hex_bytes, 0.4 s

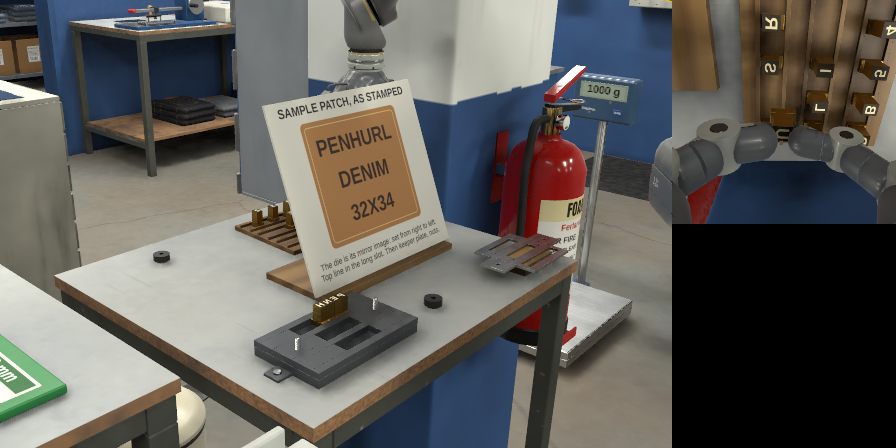R 50 362 1207, 0 100 0, -70 0 71, 6, tips 0 -17 158, 30 111 167, 0 13 160, -30 117 164. Base. Camera 446, 0 35 94, 100 -1 0

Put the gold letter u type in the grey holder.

8248187CB800800800FFF800800800800800800800800800800800800800800800
